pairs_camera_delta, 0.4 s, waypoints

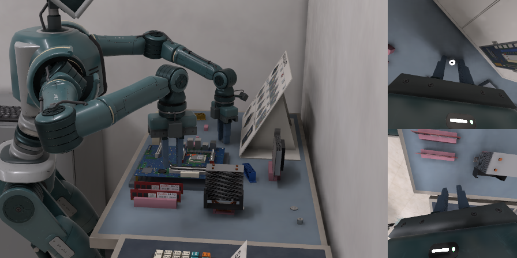R -52 80 1448, 0 94 33, 97 -7 21, 21. L 101 31 2006, 0 94 34, 41 31 -86, 29. Base. Camera 708, 0 -94 -33

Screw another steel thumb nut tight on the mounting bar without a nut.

R: position x=-1 y=+0 z=-1 rotation rx=+0.0 ry=-0.2 rz=-0.3 | L: position x=+0 y=-1 z=+0 grip=-29 | base forward=+0 left=+0 turn_left=+0.0
